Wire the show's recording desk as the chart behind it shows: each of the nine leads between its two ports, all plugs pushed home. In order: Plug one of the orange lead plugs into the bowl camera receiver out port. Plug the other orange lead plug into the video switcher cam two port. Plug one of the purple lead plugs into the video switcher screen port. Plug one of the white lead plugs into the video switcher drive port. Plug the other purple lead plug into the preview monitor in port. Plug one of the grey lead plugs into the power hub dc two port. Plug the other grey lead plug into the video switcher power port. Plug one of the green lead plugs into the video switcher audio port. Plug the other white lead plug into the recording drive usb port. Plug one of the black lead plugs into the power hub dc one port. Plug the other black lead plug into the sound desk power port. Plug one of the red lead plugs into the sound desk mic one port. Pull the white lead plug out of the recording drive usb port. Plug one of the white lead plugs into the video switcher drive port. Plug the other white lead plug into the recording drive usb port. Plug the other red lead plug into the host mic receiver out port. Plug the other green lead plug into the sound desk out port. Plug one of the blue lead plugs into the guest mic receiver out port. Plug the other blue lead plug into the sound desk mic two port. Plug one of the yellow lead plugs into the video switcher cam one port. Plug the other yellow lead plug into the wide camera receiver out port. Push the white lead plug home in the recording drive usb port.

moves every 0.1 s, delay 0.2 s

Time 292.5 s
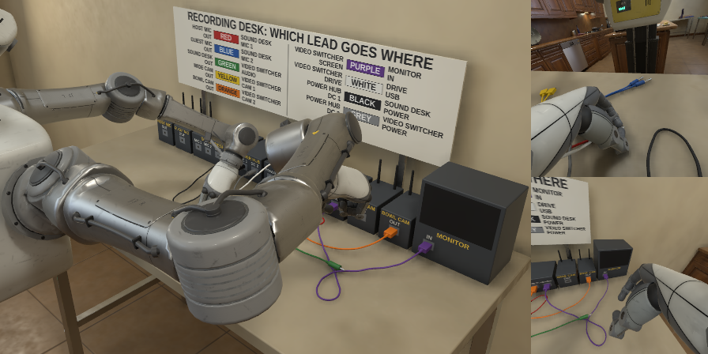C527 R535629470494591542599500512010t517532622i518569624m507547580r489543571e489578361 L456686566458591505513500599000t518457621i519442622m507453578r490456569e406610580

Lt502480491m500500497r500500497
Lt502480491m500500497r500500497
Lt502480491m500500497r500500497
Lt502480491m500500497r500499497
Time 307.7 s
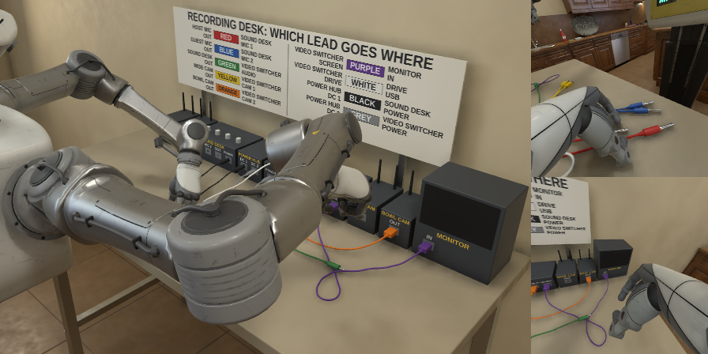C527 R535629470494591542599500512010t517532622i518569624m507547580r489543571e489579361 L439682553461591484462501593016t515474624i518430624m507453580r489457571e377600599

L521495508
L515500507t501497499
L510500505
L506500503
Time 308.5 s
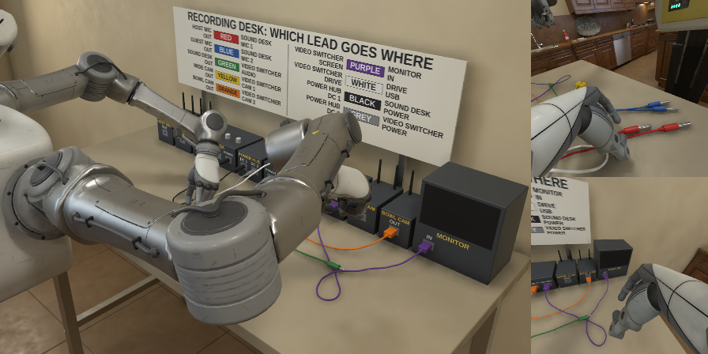C527 R535629470494591542599500512010t517532622i518569624m507547580r489543571e489579361 L450679557461591484463501593011t517468622i518430624m507453580r489457571e385601596

hold
L498498500
L498490500
L498481500
L496471499500501500500
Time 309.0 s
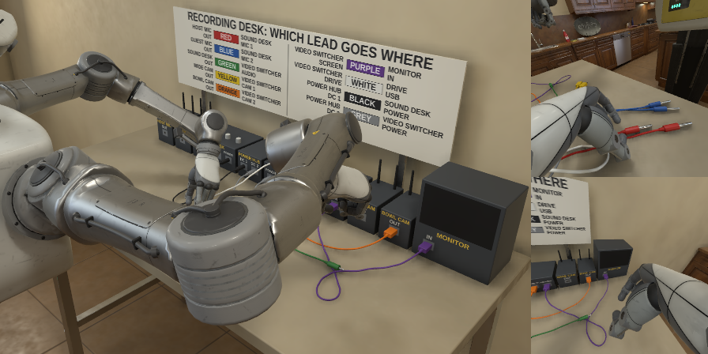C527 R535629470494591542599500512010t517532622i518569624m507547580r489543571e489579361 L450678557461591484463500593011t517468622i518430624m507453580r489457571e385600596

L490465498500503500500
L479464495500506500500
L469471493500509500500
L463494492500511501500
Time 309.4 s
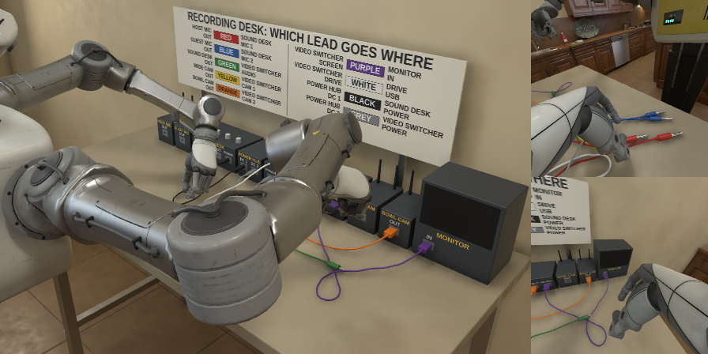C527 R535629470494591542599500512010t517532622i518569624m507547580r489543571e489579361 L446665557461591486467500594011t517468622i518430624m507453580r489457571e381591597

L465517493500511501500
L473531495500508501500
L483531497e501514501
L489525498
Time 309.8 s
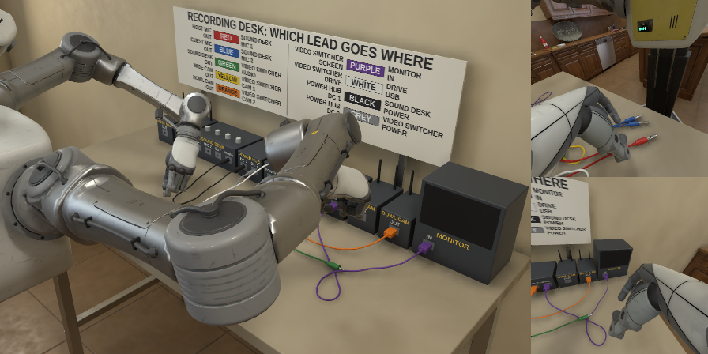C527 R535629470494591542599500512010t517532622i518569624m507547580r489543571e489579361 L433668554459591492480499598011t517468622i518430624m507453580r489457571e376591599

L493518498500501500500
L495512499
L496510499
L497506500
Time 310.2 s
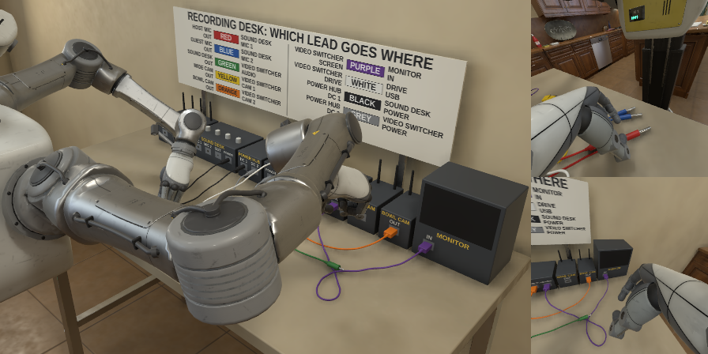C527 R535629470494591542599500512010t517532622i518569624m507547580r489543571e489579361 L430677553459591493481499598011t517468622i518430624m507453580r489457571e376595600

L498503500
L499501500
hold
hold
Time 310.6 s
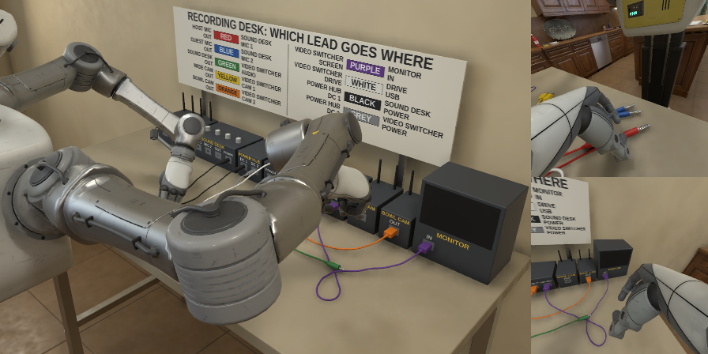C527 R535629470494591542599500512010t517532622i518569624m507547580r489543571e489579361 L430679553459591493481499598011t517468622i518430624m507453580r489457571e376596600

hold
L497505500499498500500
L496512500499497500500
L495514500
L494512500500499500500
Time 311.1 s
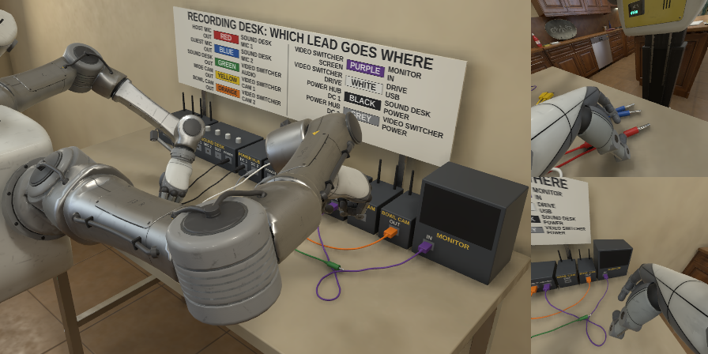C527 R535629470494591542599500512010t517532622i518569624m507547580r489543571e489579361 L430681553459591491479500598011t517468622i518430624m507453580r489457571e375598600

L494509499500499500500
L495507499
L497505499
L498503500
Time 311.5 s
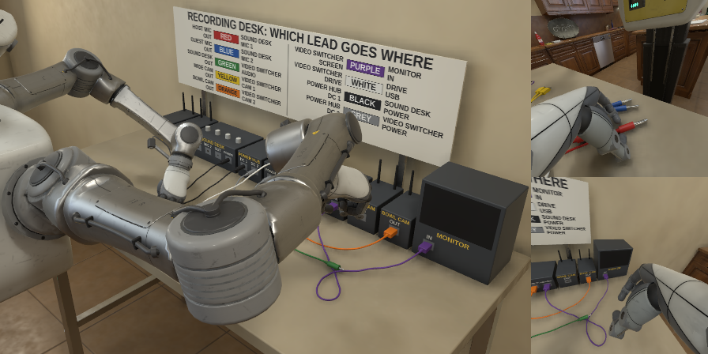C527 R535629470494591542599500512010t517532622i518569624m507547580r489543571e489579361 L428686553458590490478500598010t517468622i518430624m507453580r489457571e374600600

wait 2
Lt500498500i500503500
Lt500496501i500504501
hold
Lt500496501i500504501
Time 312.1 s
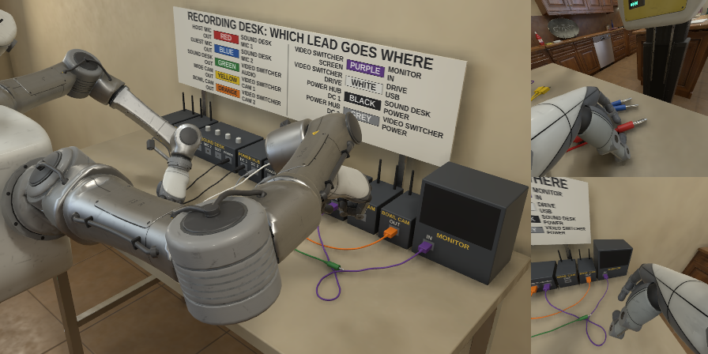C527 R535629470494591542599500512010t517532622i518569624m507547580r489543571e489579361 L428686553459591490478500598009t517467622i518431623m507453580r489457571e374601600

Lt500496500i500505500
Lt501495500
Li500502500
Lt500494498i501506497m500500499r500500499
